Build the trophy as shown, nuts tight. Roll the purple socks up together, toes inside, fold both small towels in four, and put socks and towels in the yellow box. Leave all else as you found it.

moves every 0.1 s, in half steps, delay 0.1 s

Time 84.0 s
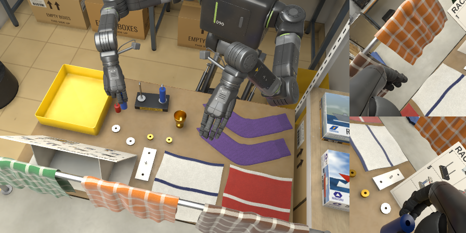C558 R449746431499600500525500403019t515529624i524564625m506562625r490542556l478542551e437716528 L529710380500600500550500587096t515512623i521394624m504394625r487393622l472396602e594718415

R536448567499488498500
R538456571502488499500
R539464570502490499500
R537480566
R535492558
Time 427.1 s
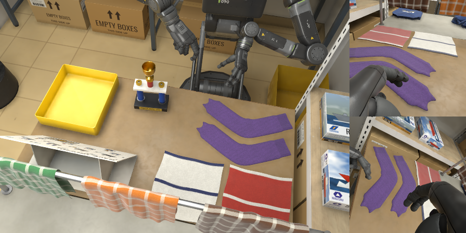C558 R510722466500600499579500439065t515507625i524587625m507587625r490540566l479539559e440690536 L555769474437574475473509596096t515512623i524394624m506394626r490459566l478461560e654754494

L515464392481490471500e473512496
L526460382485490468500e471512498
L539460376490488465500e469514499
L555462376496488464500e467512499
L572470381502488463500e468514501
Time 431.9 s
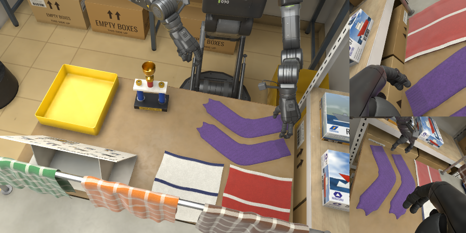C558 R514727460500600500578500437056t515510625i524582625m507582625r490540566l479539559e443691531 L606771411500600500481500598075t515497624i524409625m506404625r490459566l478461560e633763495

R542548445500506500500t499504500i500498500 L512510488t500493500i500512500m500512500
R544548444498506500500t500503500i500498500m500498500 L510510488t500495500i500505500m500512500
R544548444498506500500t500509499i500495499m500495499r500501498l500500498e540508447 L510510488t500497500i500504500m500505500
R542550445498506500500t500501500i500501500m500501500r500501500l500500501e542508447 L510510488m500504500
R540552445498506500500i500502500m500502500r500500501l500500501 L510510488t500499500
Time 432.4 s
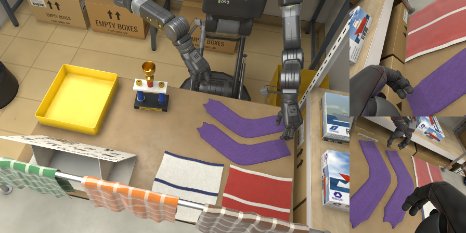C558 R524740446500600500575501433045t515517624i524576625m507576625r490540566l479539559e452693517 L608774408500600500481500598048t515485624i524422625m506422625r490459566l478461560e634762494

R536556448500506500500 L510510488t501490499i499506499m500507499r500500499l501500498
R530560449 L508512489t500498500i500502500m500501500r500500501l501500500
R527564451498506498500 L508512489i500499500
R525566453498506500500 L506512489
R523566454498506500500e545532464 L507512491t500502500
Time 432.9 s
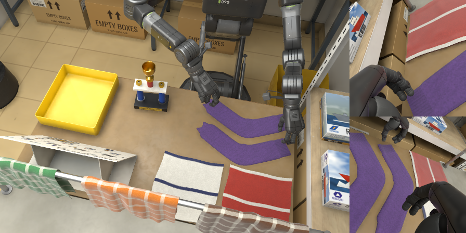C558 R532755432500600501572501430047t515516625i524578625m507578625r490540566l479539560e462699505 L610777404500600500481500598040t515480624i524426625m506425625r490459566l479461560e634762494

R521568454498504500500e547532466 L507512491
R520570458498506500500 L507514493
R517574465 L507514493
R514574471 L505516493
R509566480 L505516493
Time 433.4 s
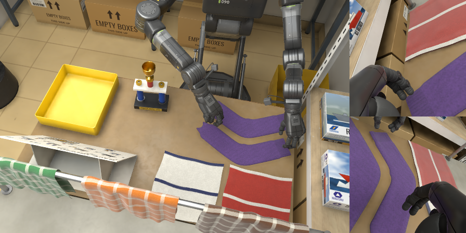C558 R537773421499600501568501427047t515516625i524578625m507578625r490540566l479539560e473708497 L612781401500600500481500598043t515482624i524424625m506424625r490459566l479461560e635762494

R506554489 L503516493
R503538495 L505514493
R502524498 L503514495
R500510500500502500500 L502506498
L500502500
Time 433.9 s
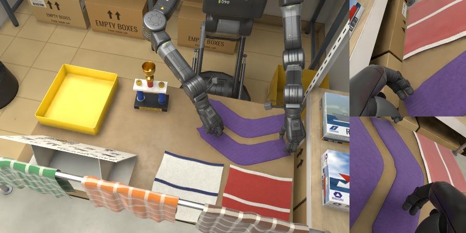C558 R539786417499600500568500427047t515516625i524578625m507578625r490540566l479539560e479717495 L613785399500600500481500598043t515482624i524424625m506424625r490459566l479461560e634762494

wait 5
R498498502
hold
hold
hold
R499504504 L499506504
R499512504 L495512505
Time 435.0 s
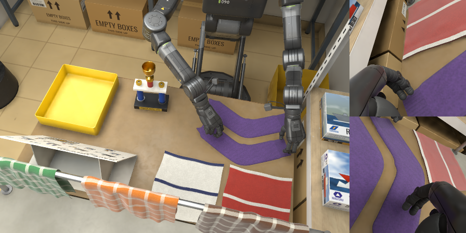C558 R539786417500600500568501426047t515516625i524578625m507578625r490540566l479539560e479717495 L613786399500600500481500598043t515482624i524424625m506424625r490459566l479461560e634762494

R498516502 L495516505
R500514500 L496512503
R500508500 L500510502
R500506502 L500508502
R501502504
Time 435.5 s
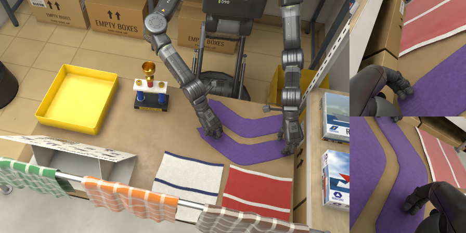C558 R539790417499600501568501426047t515516625i524578625m507578625r490540566l479539560e479720496 L612790399500600500481500598043t515482624i524424625m506424625r490459566l479461560e634763495

hold
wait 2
R500500502 L500500502
R500502502 L500502502
R500502502
R500500502
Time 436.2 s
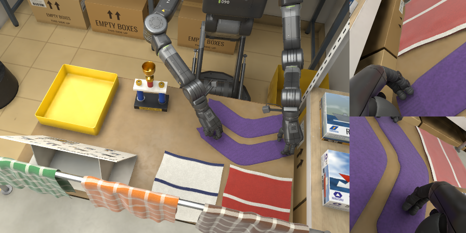C558 R539791417499600501568501426047t515516625i524578625m507578625r490540566l479539560e480720496 L612791399500600500481500598043t515482624i524424625m506424625r490459566l479461560e634763495

L498498502
hold
hold
R500500502e502496500 L500500502
R500502502e502498500 L500502502
Re502500500 L500502502
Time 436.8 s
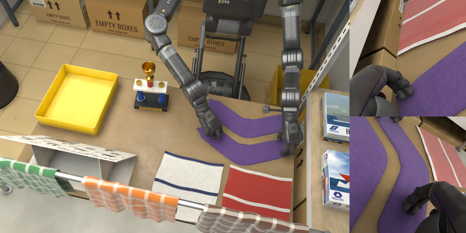C558 R539791417500600500568501426047t515516625i524578625m507578625r490540566l479539560e480720495 L612791399500600500481500598043t515482624i524424625m506424625r490459566l479461560e634764495

hold
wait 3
Rt500506500i500495500m500495500 Lt500495500i500504500m500505500
hold
Li500505500m500505500
Rt500505500i500495500m500496500 Lt500496500i500504500m500505500
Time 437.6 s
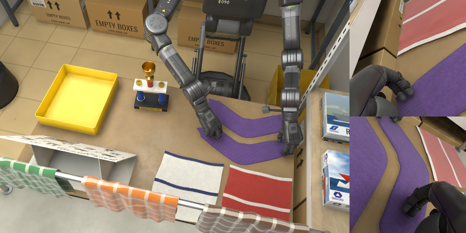C558 R539791417500600500568500426039t515520625i524574625m507574625r490540566l479539560e480720495 L612791399500600500481500598035t515479624i524427625m506428625r490459566l479461560e634764495

Rt500505500m500496500 Li500504500
Ri500495500m500496500 Lt500496500i500504500m500505500
Rt500505500i500495500m500496500 Lt500496500i500504500m500504500
Rt500505499i500495500m500496500 Lt500496500i500504500m500504500
Rt500505499i500495500m500496500 Lt500496500i500504500m500504500
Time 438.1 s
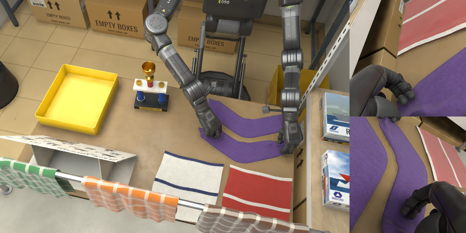C558 R539791417500600500568500426027t515526625i524568625m507569625r490540566l479539560e480720495 L612791399500600500481500598024t515474624i524433625m506435625r490459566l479461560e634764495

Rt500505500i500495500m500495500 Lt500496500i500504500m500504500
Ri500495500m500495500 Lt500496500i500504500m500504500
Rt500503500i500495500m500495500 Lt500496500i500504500m500504500
R498502502t500504500i500495500m500495500 Lt500496500i500504500m500504500
Rt500505500i500494500m500495500 Lt499495500i500504500m500505500
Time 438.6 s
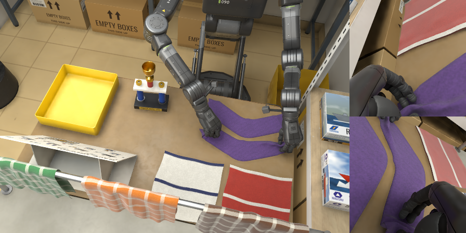C558 R539791417500600500568500426014t515532624i524561626m507562625r490540566l479539560e480720495 L612791399500600500481500598013t516468624i524439625m506441625r490459566l479461560e634764495

Ri500494500m500495500 Lt499495500i500505500m500505500
R499502504500500500500t500505500i500494500m500495500 Lt499495500i500505500m500505500
Rt500505500i500494500m500495500 Lt500495500i500505500m500505500
R498502502t500506500i500493499m500494500 Lt500494500i500505500m500505500
R498502502t500506499i499493498m500494499 Lt500493500i500506500m500505500
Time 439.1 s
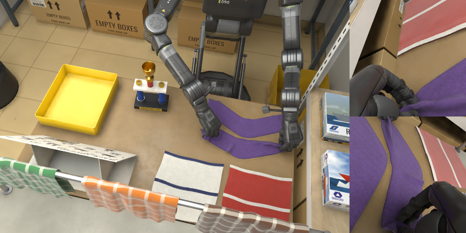C558 R539791417500600500568500426002t515537625i524553626m507555626r490540566l479539560e480720495 L612791399500600500481500598002t515464625i524446626m506447626r490459566l479461560e634764495

Rt500508499m499493499 Li500506499m500506499
Rt500506498i499498499m499497498 Lt500489497i499504499m499505498r500500499
Rt501518494i497492497m499492496r500500498l500500499 Lt502476491i497510496m499511494r500500497l500500498
Rt503529487i495486494m499487492r500500497l500500497 Lt503464483i495516493m498516490l500500497
Rt504537482i494482492m498483490r500500497l501500497 Lt504461481i494517492m497518489r500500497
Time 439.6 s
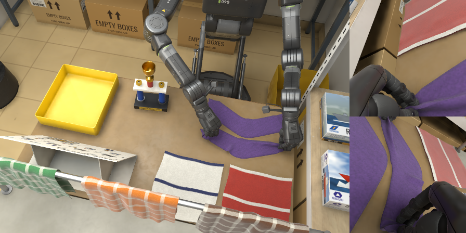C558 R539791417500600500568500426000t515538625i524551626m507553626r490540565l479539559e480720495 L612791399500600500481500598000t515463626i524449626m508448626r490459565l479461559e634764495

Rr500500497 Li496518492r500500497l501500497
Rt504536482r500500497l501501498 Lr500500497
Rr500500497l500500498 Li494516492r500500497l501499498
Rr500500497l500500498 Lr500500497l500500498
Rr500500497l500500498 Ll500500498
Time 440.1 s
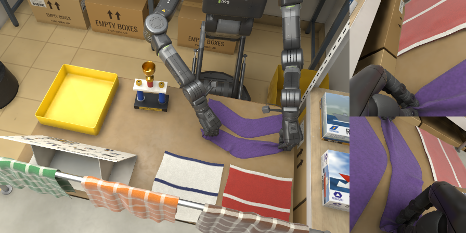C558 R539791417500600500568500426000t515539625i525550626m507553626r490540561l479540555e480720495 L612791399500600500481500598000t515462626i524450626m507449626r490460560l479460555e634764495

Rl500501498 Lr500499497l500500498
Rr500501498l500501498 Ll500499498
R500496502r500501498l500501498 L500496502
R502488502 L501488504r500499499l500499499
R504478501r499501499l500501499 L501478504l500499499
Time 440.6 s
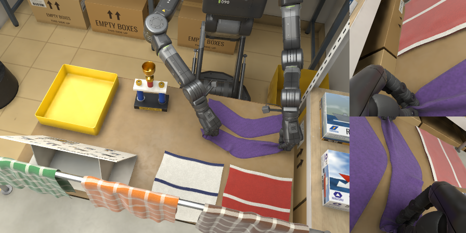C558 R539791417500600500568500426000t515539625i525550626m507553625r490541557l478541552e480720495 L612791399500600500481500598000t515462626i524450625m507449626r490459557l479460552e634764495

R506468501 L503466506r499499499
R509460503r500501499 L504458510r499499499
R511458504r500502499 L504456512l500499500
R511456506 L504456514
R511458508e500470498 L505458515
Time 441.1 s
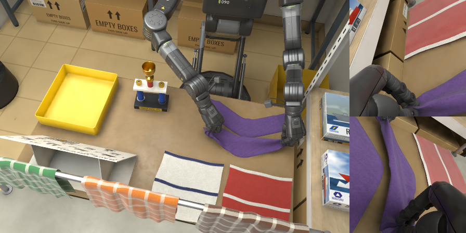C558 R541783417500600500568500426000t515539625i525550626m507552625r490543556l478542551e479716495 L613783401500600500481500598000t515462626i524450625m507449626r490457556l478458551e635763494

R512460512 L505460519
R513462516 L505462521
R514470522 L506470527
R514474526 L507476531
R513482532 L510484537
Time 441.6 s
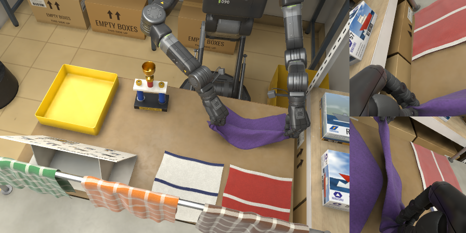C558 R544774421500600500568500426000t515539625i525550626m507552625r490543556l478542551e478709495 L615774406500600500481500598000t515462626i524450625m507449626r490457556l478458551e637762494

R514486534 L512490539
R511492533 L510494537
R511494529 L507494531
R507496521 L505494521
R504496514 L504496514
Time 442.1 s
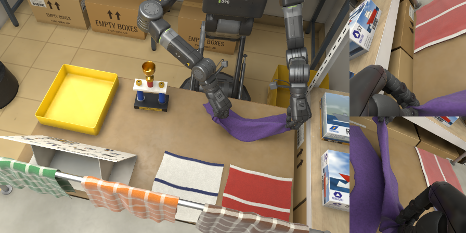C558 R547772428500600500568500426000t515539625i525550626m507552625r490543556l478542551e475706497 L617772414500600500481500598000t515462626i524450625m507449626r490457556l478458551e640765499

L501498508
R499498504
hold
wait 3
R501504506 L501502506
R504510512 L502510512
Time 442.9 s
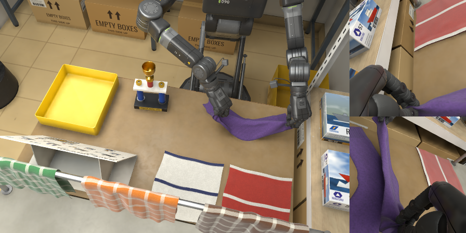C558 R548772429500600500568500426000t515539625i525550626m507552625r490543556l478542551e474706497 L617772415500600500481500598000t515462626i524450625m507449626r490457556l478458551e641766500

R505518517e500500500 L505518517
R505522521 L505522521
R506524523 L506524523
R508526525 L506526525
R508524523 L506526525
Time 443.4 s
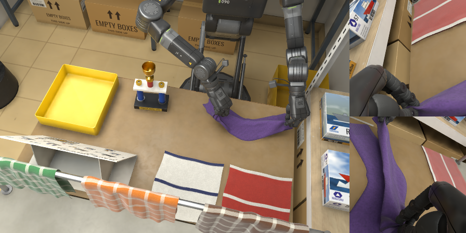C558 R549778433500600500568500426000t515539625i525550626m507552625r490543556l478542551e474706497 L619777420500600500481500598000t515462626i524450625m507449626r490457556l478458551e643769504

R508526523 L506526525
R506526523 L506526525
R506526525 L506524525
R506524527 L506524525
R504522528 L506522525e518510525
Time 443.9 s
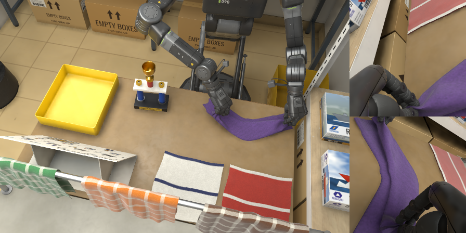C558 R551784439500600500568500426000t515539625i525550626m507552625r490543556l478542551e473710498 L620784426500600500481500598000t515462626i524450625m507449626r490457556l478458551e645774511

R504520526 L506520525e518510525
R504518524 L506516523
R503512518 L505512519
R500508512 L502508514
hold
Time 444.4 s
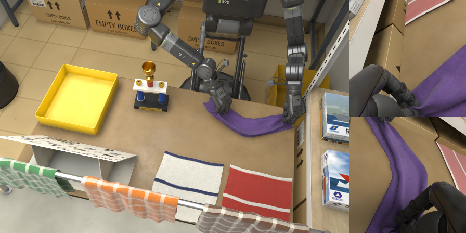C558 R552789444500600500568500426000t515539625i525550626m507552625r490543556l478542551e472713498 L622789431500600500481500598000t515462626i524450625m507449626r490457556l478458551e648776518

R499500504
hold
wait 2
R501502506 L499500504
R502504510 L499504506
R502506510
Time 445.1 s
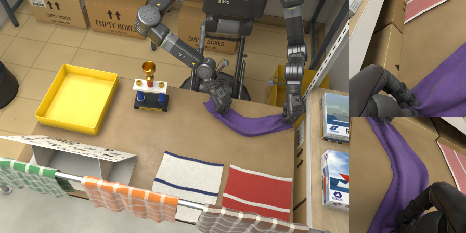C558 R552790445500600500568500426000t515539625i525550626m507552625r490543556l478542551e472713499 L622790431500600500481500598000t515462626i524450625m507449626r490457556l478458551e649777518

R499504508 L499504504
L498502502
hold
R500500502
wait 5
R499500504e500494500
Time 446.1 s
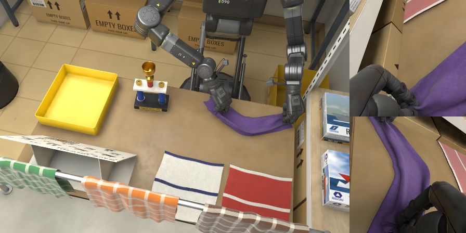C558 R552791446500600500568500426000t515539625i525550626m507552625r490543556l478542551e471714499 L622790432500600500481500598000t515462626i524450625m507449626r490457556l478458551e649777519

R495500507t503526488i496491496m499491494r500499501l500499501 Lt503472487i496509496m498511493r500500501l501501501
R495500509t501502497i499508500m499508499r500498504 Lt501495496i500492500m499493498r500501504l501503503
R493502509t500481499i500525501m499518500r500499506l501497505 Lt500517499i502477501m499482500r501502508l501502507
R493500507t500474500i499523500m499523501r500498508l501498507 Lt500522499i501478500m499478500r500501505l500501504
R493498507t500475501i499523499m499523501 Lt500523500i499481499m500478500l500500502
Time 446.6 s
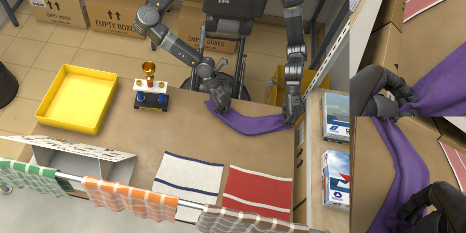C558 R552791447500600500568500426017t515532624i525563626m506564625r490541561l478539555e471713499 L621791432500600500481500598015t515467624i525437626m506437625r490459562l479461556e649777519

R495498507t500489500i498518497m500517499 Lt500515499i498484498m500484499r500500502l500500502
R495500507i498513498m500511499r500500502l500500502 Lt500504500i498488498m500489499
R495498507i499506499r500500501l500500501 Lt500499501r500500502
R495498507t500501500i501496501 Li500500501m500498500r500500502l501500501
R495498507i501493502m500499501 Lt500498500i501506501m500501500
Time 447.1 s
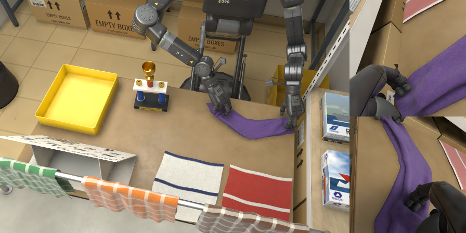C558 R550791448500600500568500426056t515515624i522586624m506586624r490540566l478539560e469713500 L622791432500600500481500598053t515484624i522416624m506416624r490459565l478460559e649777519

R495498507m500497501 Lm500503501r500501501
R495498507i500496501m500496501 Li501506501m500505501
R493498507t500502500i500498500m500501500 Lm500506501
R493498507t501513498i500494499m500495499r500500498l501500498 Li500503501m500505501
R495500507t501522496i499489498m500490498r500500497 Li500502500m500504500
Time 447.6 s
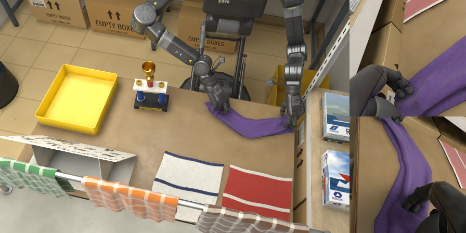C558 R549791450500600500568500426049t515517624i523579626m506584625r490540566l478539560e468713501 L622791432500600500481500598044t515483624i524424626m506422625r490460566l479461559e649777519

R497500505t501520496m500489499r500500497l501500497
Rt500509499r500500497
Rt500499501i500497500r500500497l501500497
Rt499495502m500499501r500500497 Li500499500
Rt499495502i501499501r500500497l500500498
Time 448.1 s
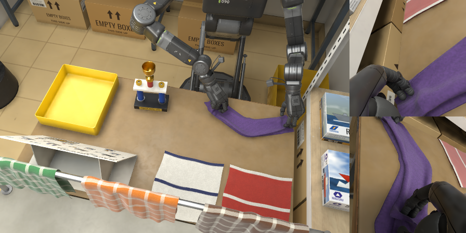C558 R548791450500600500568500426020t516535622i523568624m506573624r490540561l479539555e467714502 L622791432500600500481500598042t515483624i524426625m506425625r490460566l479461559e649777519

Rt499496502r500501498l500501499
Rt500497501 Li500499500m501500501
R498496502t500497500i500501500m500501500r500501501
R500494502t500491501i500507501m500505501r500500503l500500502 L500494502i500499500
R500492502t500484501i500513501m500509501r500500504l501498503 L500492502
R500490502t500483500i500513500m500509500l500499505 L500488502i500499500
